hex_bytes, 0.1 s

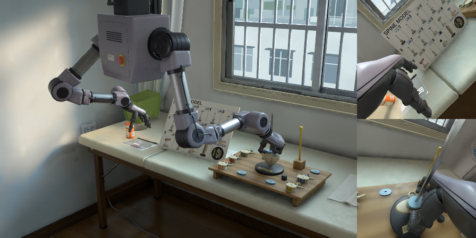R 402 729 1777, -9 94 32, 98 3 18, 29, tips 15 16 108, 24 77 110, 5 43 74, -11 40 65, -27 38 59. L -215 721 2130, 0 100 0, -79 0 -61, 96, tips 15 12 123, 26 -105 124, 5 -106 125, -16 -106 122, -40 -102 103. Base. Camera 866, 0 30 95, 100 1 0

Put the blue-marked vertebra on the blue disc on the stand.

7CF80D7BE800800800B13800800800800800800800800800800800800800800800800800800800800800000800800800800800800800800800800800800800800800800800800
